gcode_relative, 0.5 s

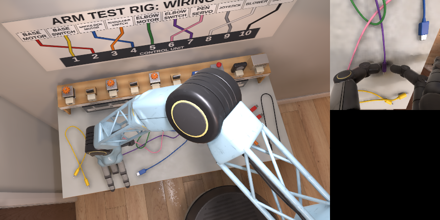R 561 493 21, -6 -1 -100, -100 3 6, 22, tips 0 -23 158, 30 125 157, 0 22 160, -30 125 157. Base. Camera 362 338 1157, 28 -8 -96, -27 -96 0

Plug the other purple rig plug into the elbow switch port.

G91 G1 X0.3 Y0.7 Z-15.4 A0.4 B0.0 C0.2 S12.2
M100 (thumb) 0.0 1.5 -1.3
M100 (index) 0.0 -2.6 1.4
M100 (middle) 0.0 -6.0 -2.4
M100 (ring) 0.0 -2.3 0.8
